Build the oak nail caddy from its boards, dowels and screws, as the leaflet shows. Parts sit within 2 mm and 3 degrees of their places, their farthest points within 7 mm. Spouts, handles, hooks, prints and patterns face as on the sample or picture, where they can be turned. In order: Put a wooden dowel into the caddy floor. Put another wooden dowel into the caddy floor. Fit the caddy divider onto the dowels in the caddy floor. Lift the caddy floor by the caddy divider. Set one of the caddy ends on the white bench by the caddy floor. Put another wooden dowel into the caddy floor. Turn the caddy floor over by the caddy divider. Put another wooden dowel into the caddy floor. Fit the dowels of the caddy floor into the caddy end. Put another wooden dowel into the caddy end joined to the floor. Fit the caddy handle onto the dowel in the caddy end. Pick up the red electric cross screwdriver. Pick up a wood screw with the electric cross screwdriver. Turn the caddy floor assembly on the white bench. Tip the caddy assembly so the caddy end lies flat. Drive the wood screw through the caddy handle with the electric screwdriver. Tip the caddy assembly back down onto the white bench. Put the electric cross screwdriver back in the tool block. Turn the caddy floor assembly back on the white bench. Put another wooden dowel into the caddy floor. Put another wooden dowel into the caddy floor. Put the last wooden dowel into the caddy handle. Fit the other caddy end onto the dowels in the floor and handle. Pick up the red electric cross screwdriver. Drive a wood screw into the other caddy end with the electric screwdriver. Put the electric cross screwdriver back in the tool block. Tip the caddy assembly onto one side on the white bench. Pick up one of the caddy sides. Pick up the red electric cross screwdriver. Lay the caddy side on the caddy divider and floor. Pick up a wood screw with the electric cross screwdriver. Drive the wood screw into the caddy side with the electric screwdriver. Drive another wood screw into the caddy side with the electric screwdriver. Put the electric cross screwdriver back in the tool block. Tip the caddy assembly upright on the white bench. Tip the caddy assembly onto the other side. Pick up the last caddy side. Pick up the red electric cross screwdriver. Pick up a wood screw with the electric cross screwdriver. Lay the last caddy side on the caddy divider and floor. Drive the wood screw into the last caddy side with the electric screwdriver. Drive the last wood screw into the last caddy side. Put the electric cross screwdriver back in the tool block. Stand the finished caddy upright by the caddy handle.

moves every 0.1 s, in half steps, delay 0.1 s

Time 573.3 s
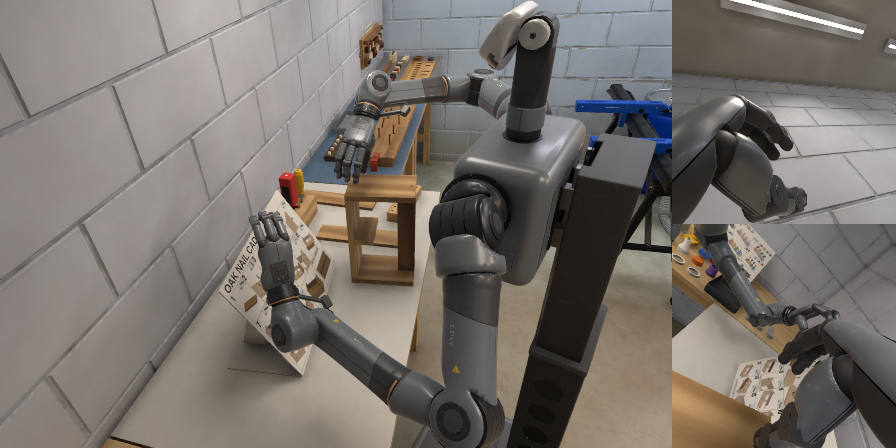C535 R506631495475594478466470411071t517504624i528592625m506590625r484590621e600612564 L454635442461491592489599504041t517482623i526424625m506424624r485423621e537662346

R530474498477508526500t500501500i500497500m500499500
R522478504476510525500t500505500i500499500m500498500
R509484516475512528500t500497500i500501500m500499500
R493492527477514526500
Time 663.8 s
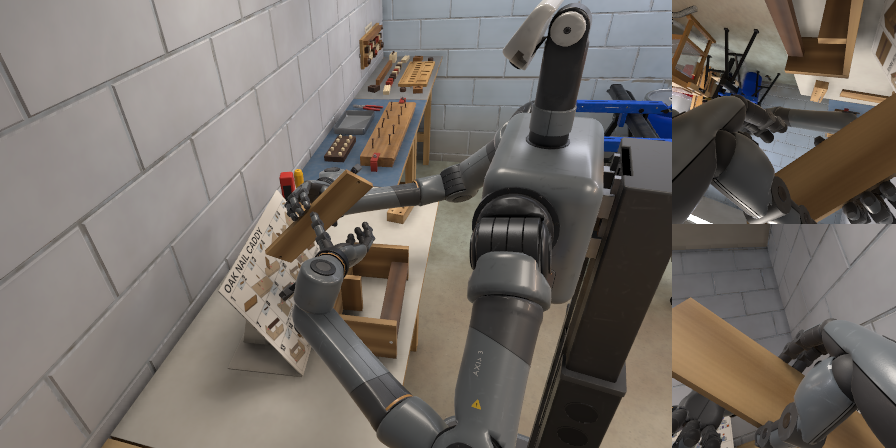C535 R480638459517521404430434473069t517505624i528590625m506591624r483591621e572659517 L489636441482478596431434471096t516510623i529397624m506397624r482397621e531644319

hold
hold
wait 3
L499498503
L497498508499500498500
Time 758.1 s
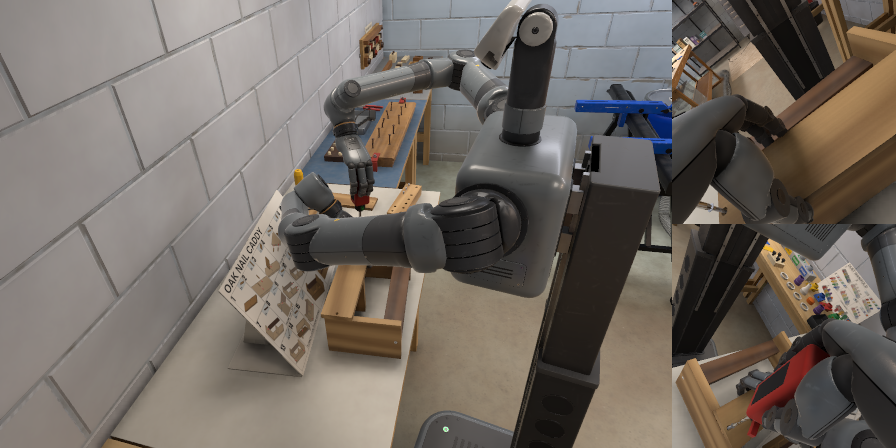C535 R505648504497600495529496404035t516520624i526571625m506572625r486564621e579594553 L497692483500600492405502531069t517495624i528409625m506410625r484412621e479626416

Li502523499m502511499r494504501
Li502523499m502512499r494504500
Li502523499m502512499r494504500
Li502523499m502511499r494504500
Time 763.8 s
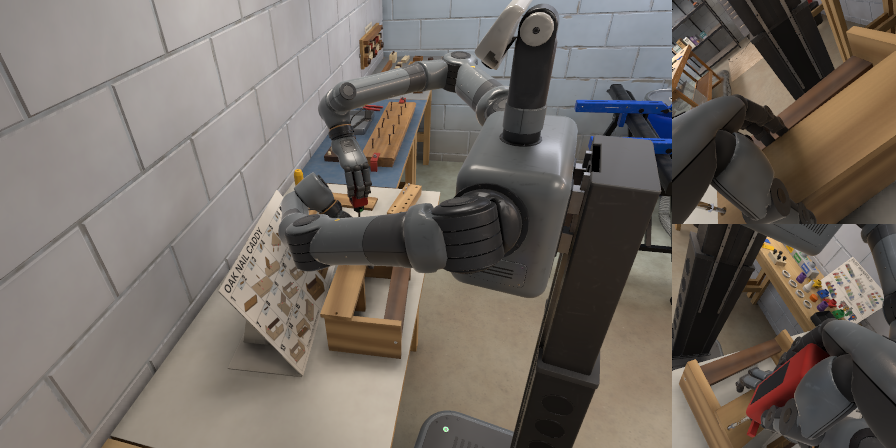C535 R504648502502600499528498404035t518520624i526571625m506572624r486563621e575594553 L497692483500600492405502531081t516502623i528405625m506405625r483405621e480626416

Lt500499500
R499518503t508552474
hold
R499518503t507552474m500481494
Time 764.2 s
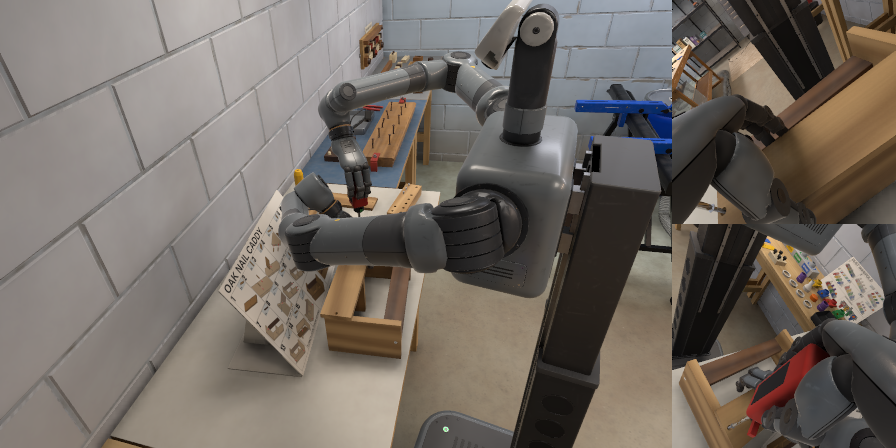C535 R504649502502600499528498404035t516520623i526571625m506572624r486564621e575594553 L497692483500600492405502531080t517501623i528405625m506405625r483405621e480626416

hold
R499520503
hold
R500520504t512551475
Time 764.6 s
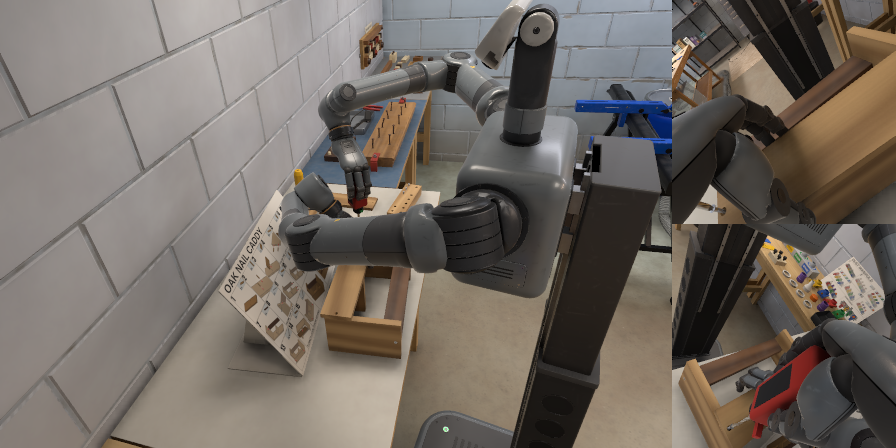C535 R504649502502600499528498404034t510521623i526570625m506574625r486566621e575595553 L497692483500600492405502531080t517501623i528405625m506405625r483405621e480626416

hold
R498520505
R498520505
R498520505
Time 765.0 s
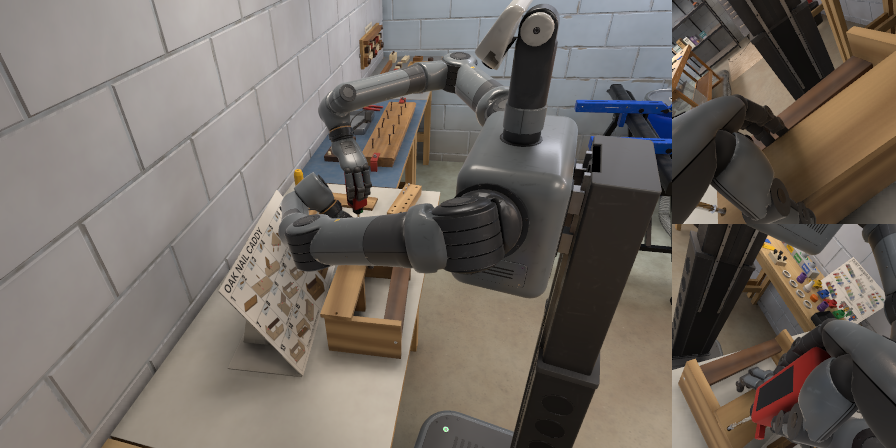C535 R504649502502600498529498404034t506521622i525568624m506574625r486567622e574595553 L497692483500600492405502531080t517501623i528405625m506405625r483405621e480626416

hold
R500522504
hold
hold
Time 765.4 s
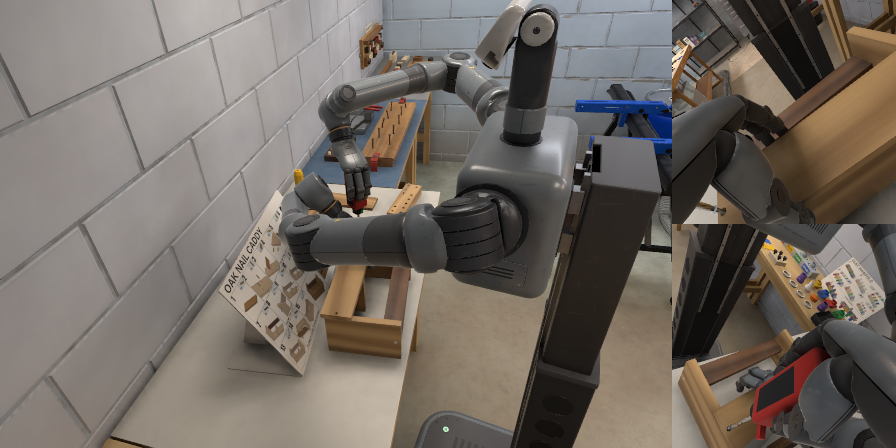C535 R504650502502600498529498404034t506521622i525568624m506574625r486567622e574595553 L497692483500600492405502531080t517501623i528405625m506405625r483405621e480626416

R499522507
hold
hold
hold
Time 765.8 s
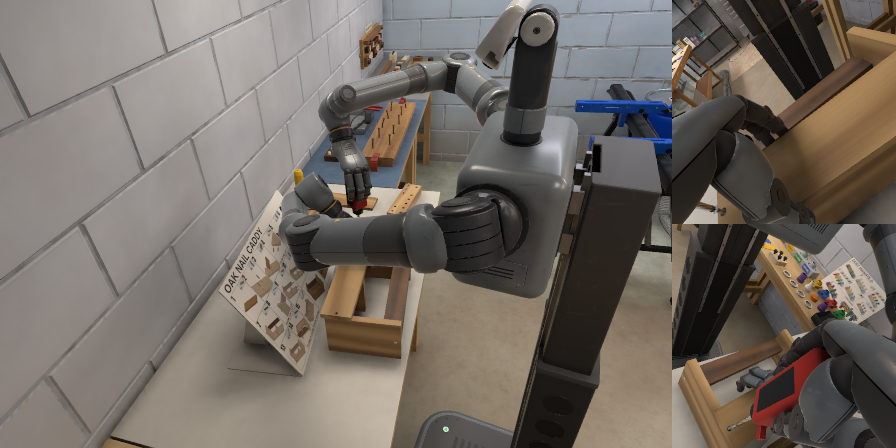C535 R504650502502600498529498404034t505521622i525568624m506574625r486568622e574595553 L497692483500600492405502531080t517501623i528405625m506405625r483405621e480626416

hold
L497502504
L496504506
hold
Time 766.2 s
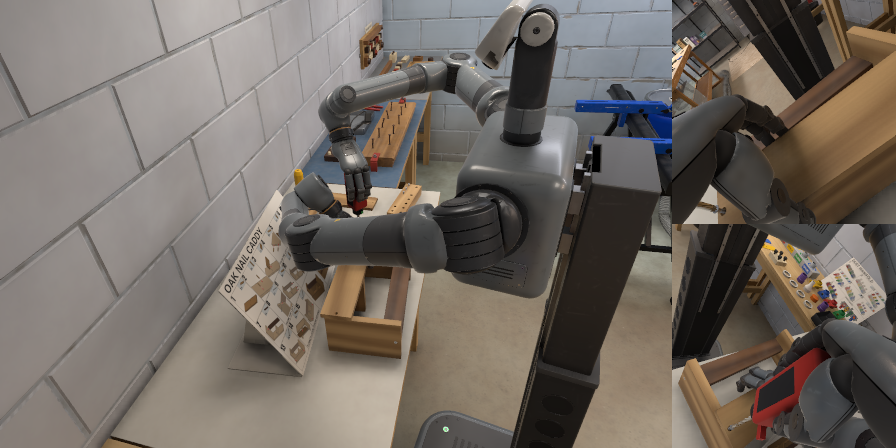C535 R504650502502600498529498404034t505521622i525568624m506574625r486568622e574595553 L497692483500600492405502531080t517501623i528405625m506405625r483405621e480626416

hold
hold
hold
hold
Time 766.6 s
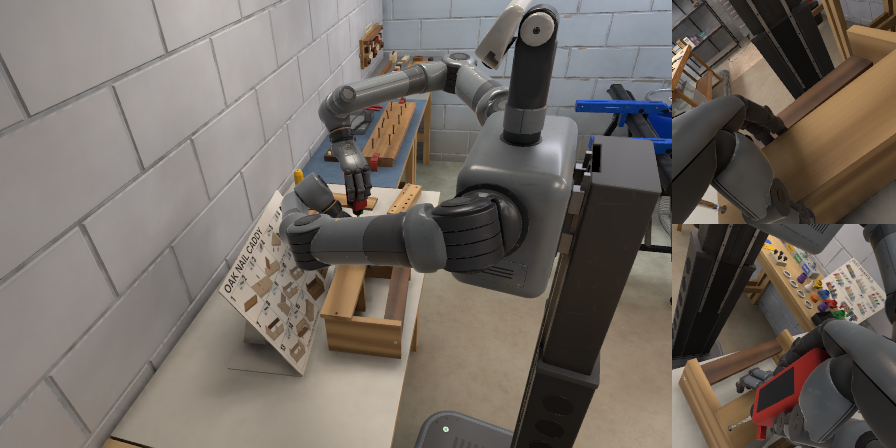C535 R504650502502600498529498404034t505521622i525568624m506574625r486568622e574595553 L497693484500600492405502531080t517501623i528405625m506405625r483405621e480626417

hold
hold
hold
hold
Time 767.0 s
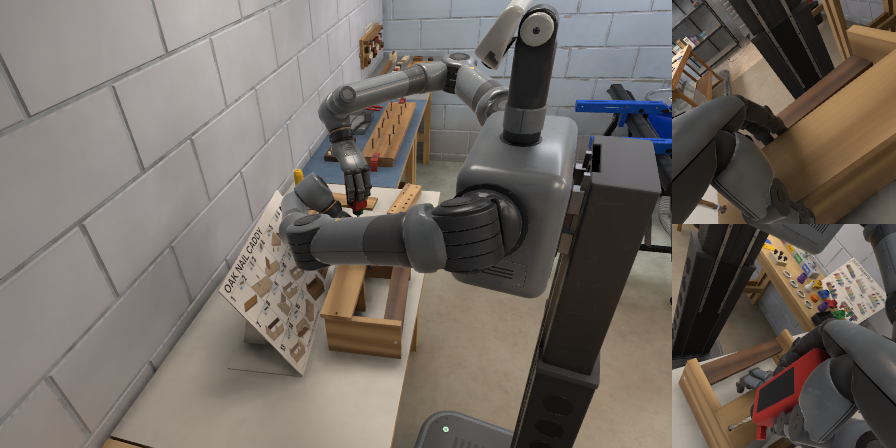C535 R504650502502600498529498404034t505521622i525568624m506574625r486568622e574595553 L497693484500600492405502531080t517501623i528405625m506405625r483405621e480626417

hold
hold
hold
hold
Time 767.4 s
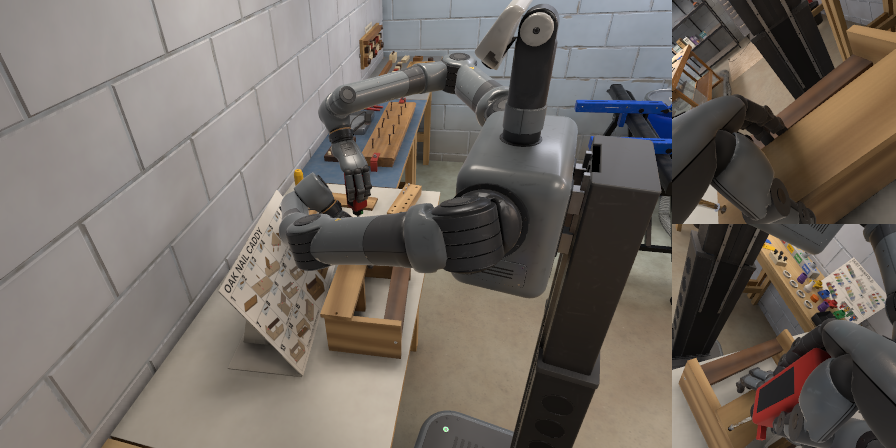C535 R504651502502600498529498404034t505521622i525568624m506574625r486568622e574595553 L497693484500600492405502531080t517501623i528405625m506405625r483405621e480626416

hold
hold
hold
hold
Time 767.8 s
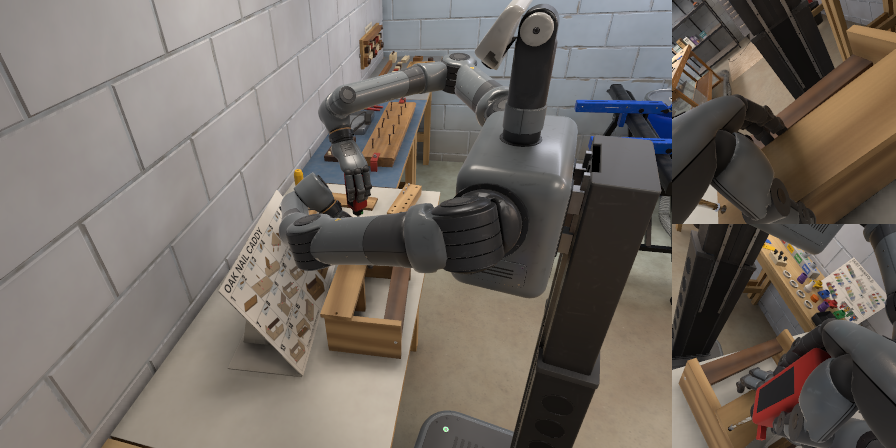C535 R504651502502600498529498404034t505521622i525568624m506574625r486568622e574595553 L497693484500600492405502531080t517501623i528405625m506405625r483405621e480626416

hold
hold
hold
hold
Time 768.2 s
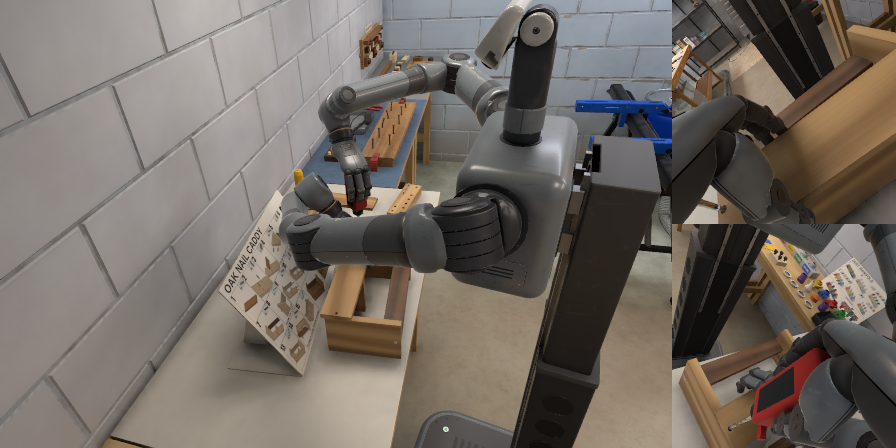C535 R504651502502600498529498404034t505520622i525568624m506574625r486568622e574595553 L497693484500600492405502531080t517501623i528405625m506405625r483405621e480626416

hold
hold
hold
hold
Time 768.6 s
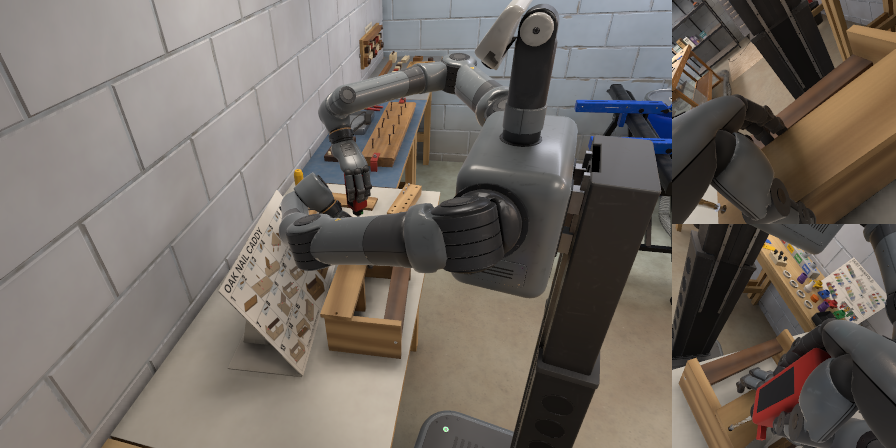C535 R504651502502600498529498404034t505520622i525568624m506574625r486568622e574595553 L497693484500600492405502531080t517501623i528405625m506405625r483405621e480626416

hold
hold
hold
hold
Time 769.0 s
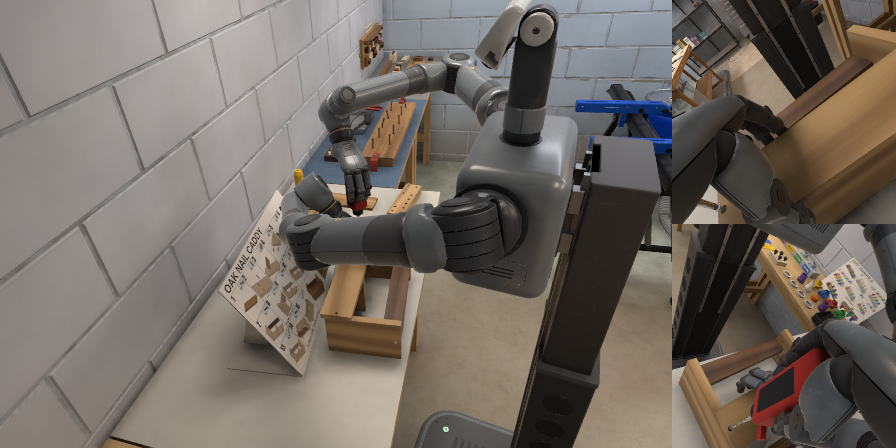C535 R504651502502600498529498404034t505520622i525568624m506574625r486568622e574595553 L497693484500600492405502531080t517501623i528405625m506405625r483405621e480626416

hold
hold
hold
hold
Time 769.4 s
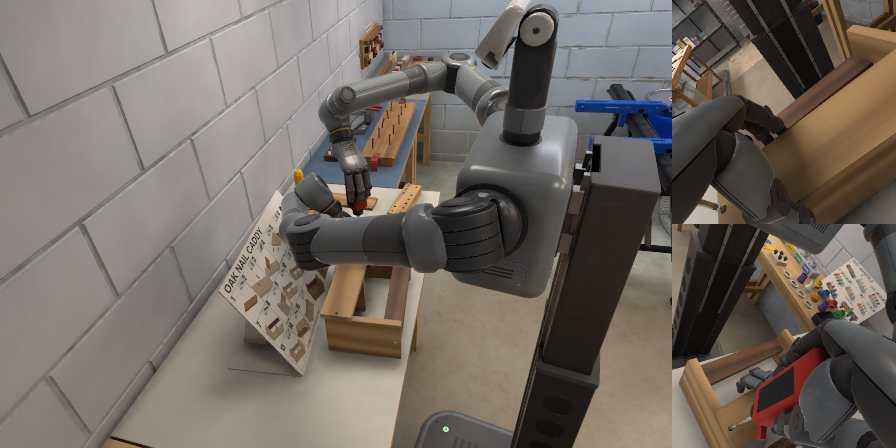C535 R504651502502600498529498404034t505520622i525568624m506574625r486568622e574595553 L497693484500600492405502531080t517501623i528405625m506405625r483405621e480626416

hold
hold
hold
hold
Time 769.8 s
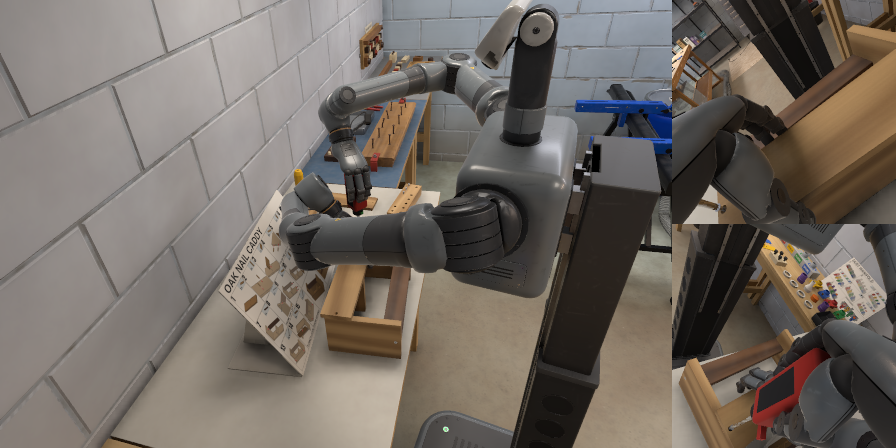C535 R504651502502600498529498404034t505520622i525568624m506574625r486568622e574595553 L497693484500600492405502531080t517501623i528405625m506405625r483405621e480626416

hold
hold
hold
hold
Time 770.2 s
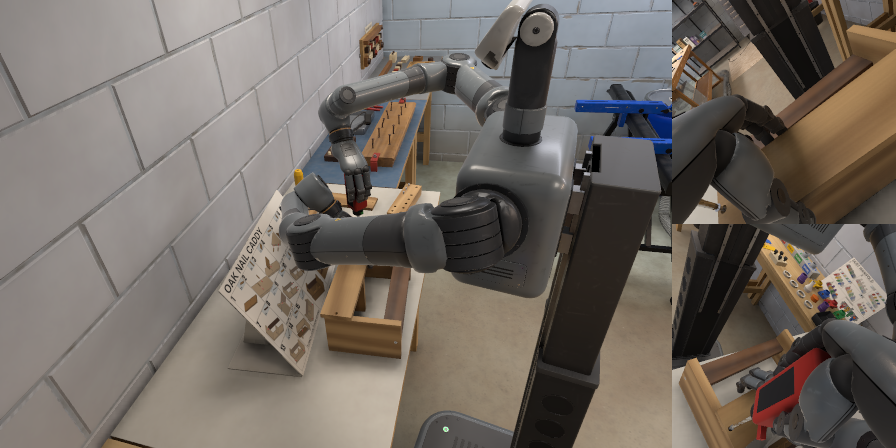C535 R504651502502600498529498404034t505520622i525568624m506574625r486568622e574595553 L497693484500600492405502531080t517501623i528405625m506405625r483405621e480626416

hold
hold
hold
hold
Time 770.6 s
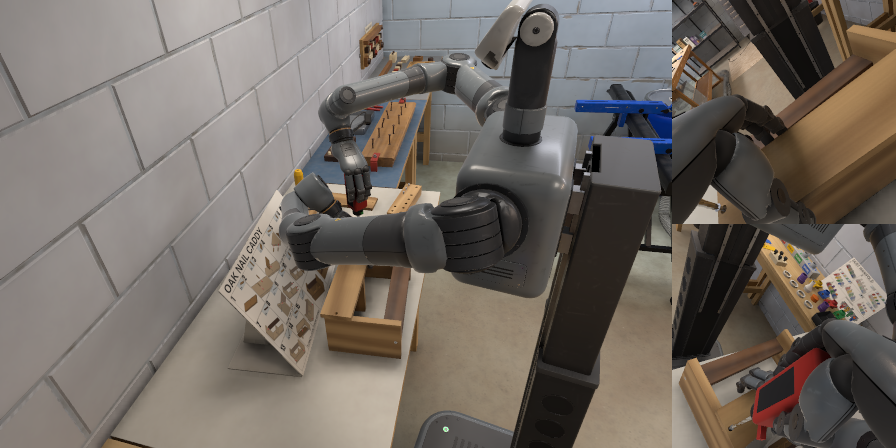C535 R504651502502600498529498404034t505520622i525568624m506574625r486568622e574595553 L497693484500600492405502531080t517501623i528405625m506405625r483405621e480626416

hold
hold
hold
hold
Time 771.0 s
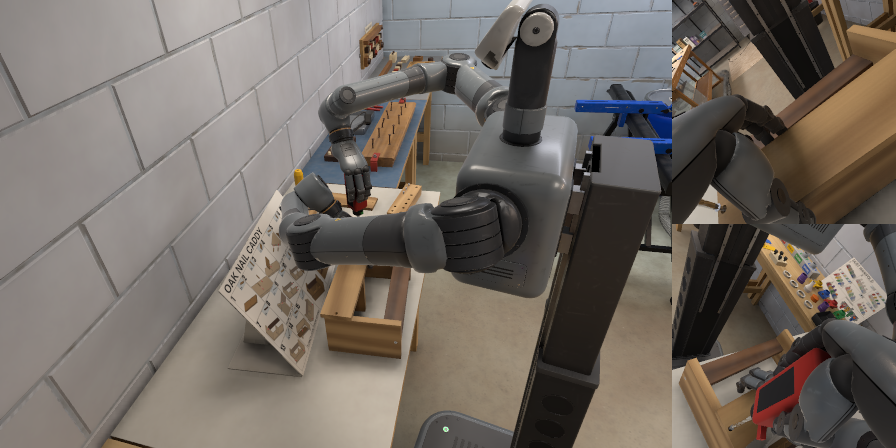C535 R504651502502600498529498404034t505520622i525568624m506574625r486568622e574595553 L497693484500600492405502531080t517501623i528405625m506405625r483405621e480626416

hold
hold
hold
hold
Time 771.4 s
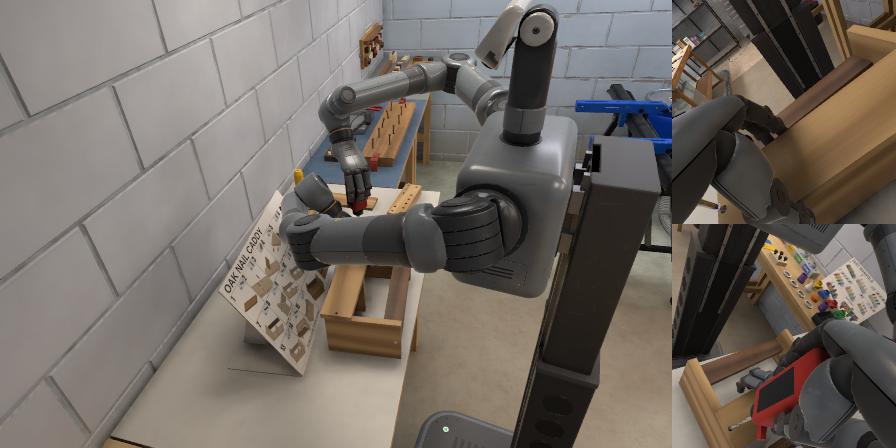C535 R504651502502600498529498404034t505520622i525568624m506574625r486568622e574595553 L497693484500600492405502531080t517501623i528405625m506405625r483405621e480626416

hold
hold
Lt500498500i500501500r500504500
Lt500489501i500505501m500503500
Lt500497500i500502500m500502500r500502500
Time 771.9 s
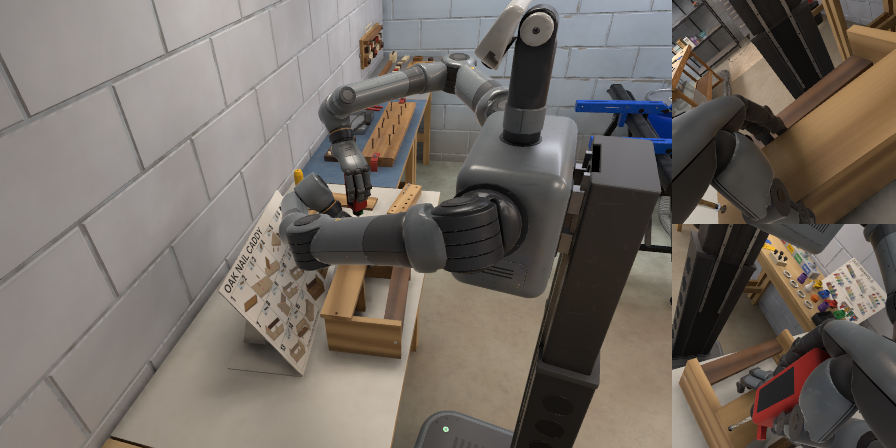C535 R504651502502600498529498404034t505520622i525568624m506574625r486568622e574595553 L497693484500600492405502531079t517501623i528405625m506405625r483405621e480626416

Lt500494500i500503500r500503500
Lt501484500i499510501m500504500r500503500
Lt502473499i499516501m500507500
L496500502t501478499i499513501m500505500r500504500
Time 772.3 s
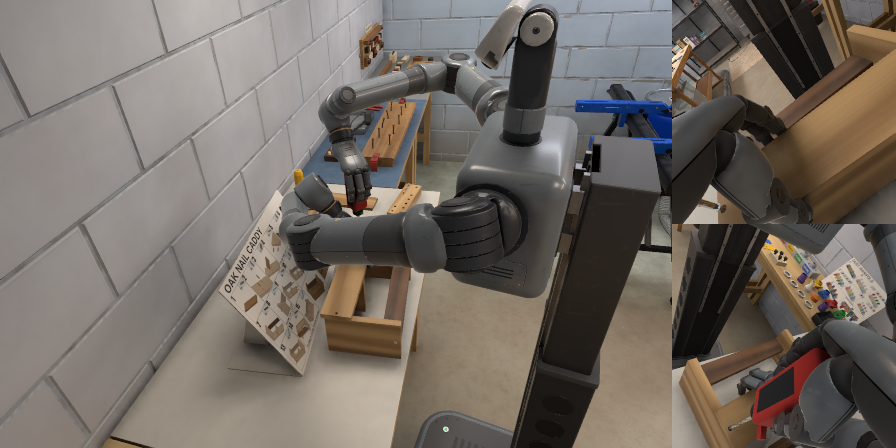C535 R504651502502600498529498404034t505520622i525568624m506574625r486568622e574595553 L497693484500600492405502531070t517494624i528407625m506408625r483409621e480626416

Lt501482499i499512500m500505500
Lt501485499i499511500
Lt501487500i499510500m500504500
Lt501489500i499508501m500503500
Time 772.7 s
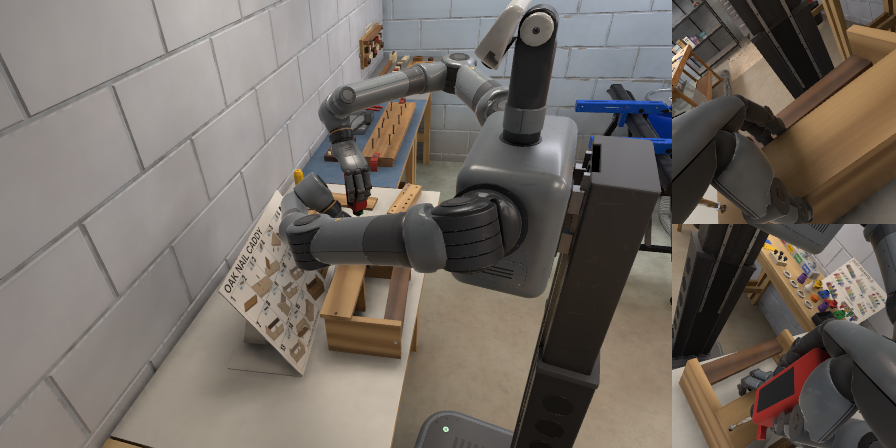C535 R504651502502600498529498404034t505520622i525568624m506574625r486568622e574595553 L496693484499600492405502531070t516495624i528408625m506408625r484410621e480626416

Lt501491500i500506500m500501500r500502500
Lt501494500i500504500
Lt501495500
Li500503501m500500499r500501500
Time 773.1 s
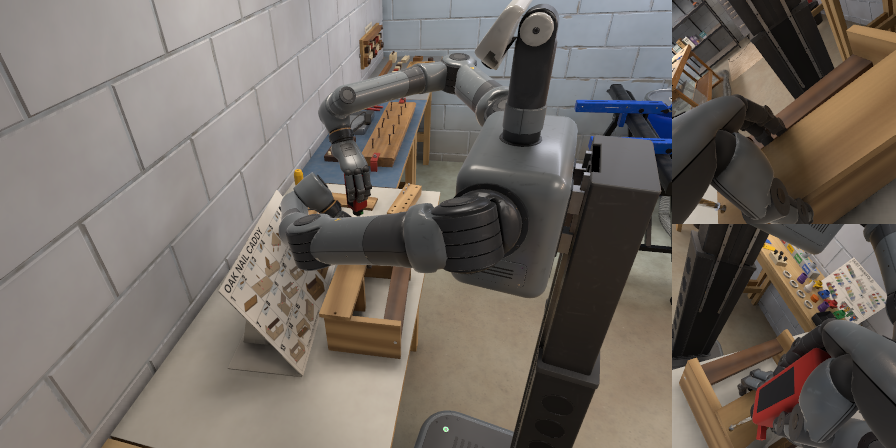C535 R504651502502600498529498404034t505520622i525568624m506574625r486568622e574595553 L496693484499600492405502531072t516496624i528408625m506408625r484410621e480626416

Lt501496501m500499500
Lt501497500i500502500
Lt500496500i500503500m500501500
Lt500491500i500505500m500502500
L499502503t501485500i499509501m500504500r500502500
L501502502500498500500t501487500i500507500m500503500
L503500501500496500500t501491500i500505500m500502500
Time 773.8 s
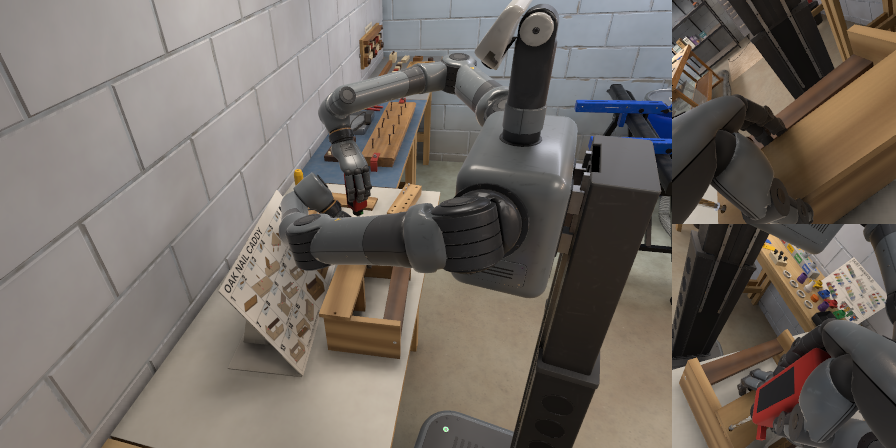C535 R504651502502600498529498404034t505520622i525568624m506574625r486568622e574595553 L496693484500600492405502531071t516496624i528408625m506409625r484410621e480626417

L503500501t501494500i500504500m500501500
L502500504500498500500t501495500i500503500m500501500r500501500
L501500502t501496500i500502500m500499500
Lt501497500
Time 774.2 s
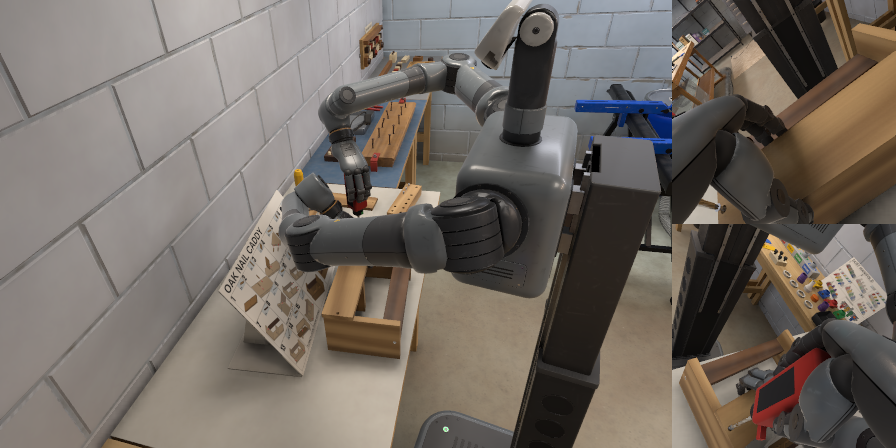C535 R504651502502600498529498404034t505520622i525568624m506574625r486568622e574595553 L497693484499600492404502529072t517497623i528408624m506408625r484410621e480626416

hold
L499500503t500497501i500502501
Lt500498501
hold
R498514505502502499500 Lt500496500
Lt500498500i500501500
Lt500500499i500499500r500499500
Lt500501500i500499500m500499500
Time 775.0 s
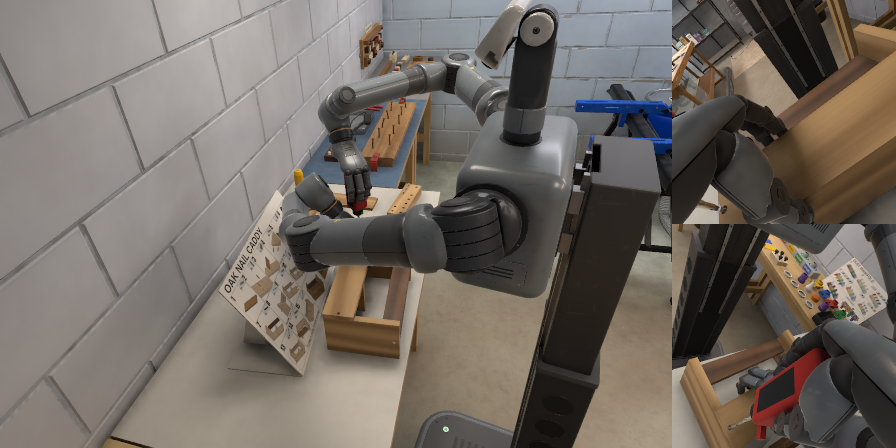C535 R504651502502600498529498404034t505520622i525568624m506574625r486568622e574595553 L497693484499600492404502529074t517498623i528407625m506408625r484410621e480626416

Lt500502500i500498500m500498500r500498500
Lt500503501i500497500m500497500r500497500
Lt500504500i500496500m500496500r500495500
Lt500509500i501491500m500491500r499490500
Lt500509499m500492500r499491500
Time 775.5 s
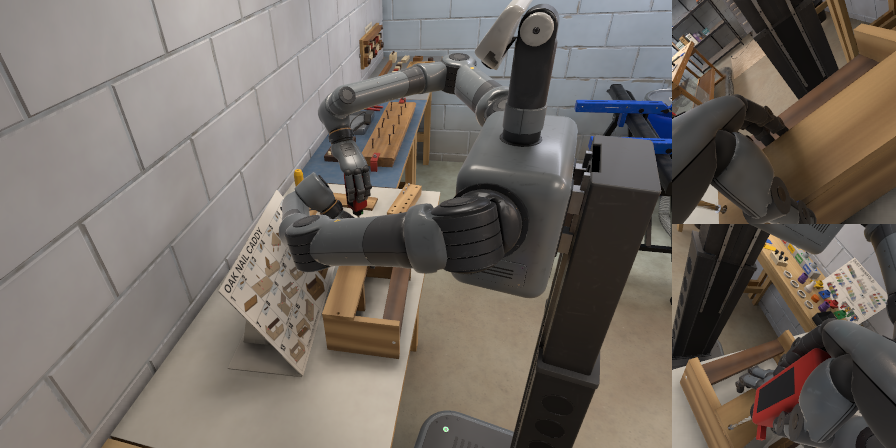C535 R504651502502600498529498404034t505520622i525568624m506574625r486568622e574595553 L497693484499600492404502529085t517503624i528401625m506402625r483404621e480626416

Lm500494500r499493500
Li500499500
hold
hold
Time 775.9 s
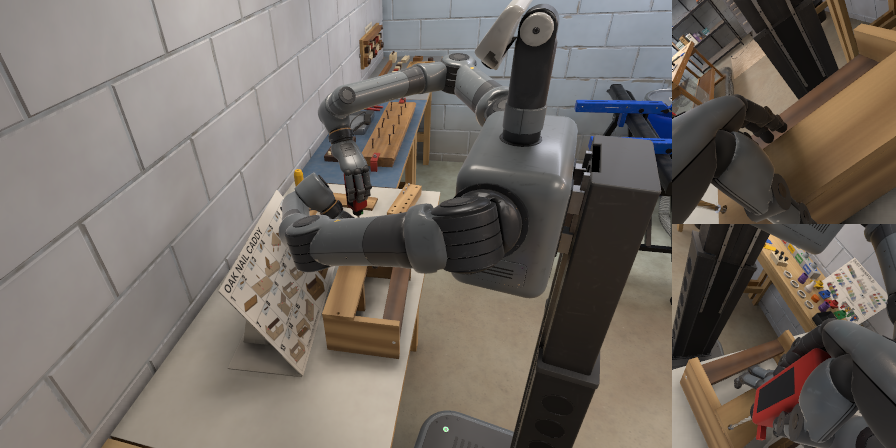C535 R504651502502600498529498404034t505520622i525568624m506574625r486568622e574595553 L497693484499600492404502529096t516510623i529396624m506397625r482397621e480626416

hold
hold
R500514504
R501516506500504500500
